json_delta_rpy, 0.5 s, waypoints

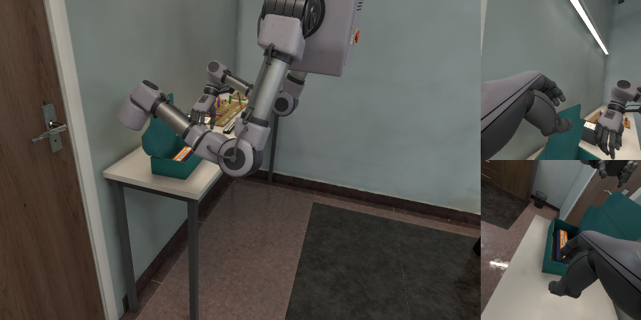R 431 -133 110, -10 3 -99, 19 98 1, 45, tips 15 17 124, 23 77 125, 5 77 125, -13 77 122, -34 77 109. L 486 120 290, 3 -88 -48, -77 29 -57, 36, tips 15 -21 125, 23 -72 125, 5 -72 126, -13 -73 122, -34 -73 109. Base. Camera -170 1006 624, 32 -83 -45, -92 -39 5

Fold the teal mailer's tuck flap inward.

{"right": {"position": {"x": 18.2, "y": 27.4, "z": -5.5}, "rotation": {"roll": 6.4, "pitch": -5.2, "yaw": 19.2}, "thumb": {"thumb_x": -0.2, "thumb_y": -0.3, "thumb_z": 0.0}, "index": {"index_x": -0.3, "index_y": 0.4, "index_z": 0.0}, "middle": {"middle_x": 0.0, "middle_y": -0.5, "middle_z": 0.0}, "ring": {"ring_x": -0.2, "ring_y": 0.0, "ring_z": 0.0}, "little": {"little_x": 0.3, "little_y": 0.2, "little_z": 0.0}}, "left": {"position": {"x": 28.3, "y": -25.8, "z": 0.3}, "grip": 0.37, "thumb": {"thumb_x": 0.1, "thumb_y": 0.0, "thumb_z": 0.0}, "index": {"index_x": 0.1, "index_y": -0.2, "index_z": 0.0}, "middle": {"middle_x": 0.0, "middle_y": 0.1, "middle_z": 0.0}, "ring": {"ring_x": -0.3, "ring_y": 0.4, "ring_z": 0.0}, "little": {"little_x": -0.2, "little_y": 0.2, "little_z": 0.0}}, "base": {"forward": 0.0, "left": 0.2, "turn_left": 0.0}}
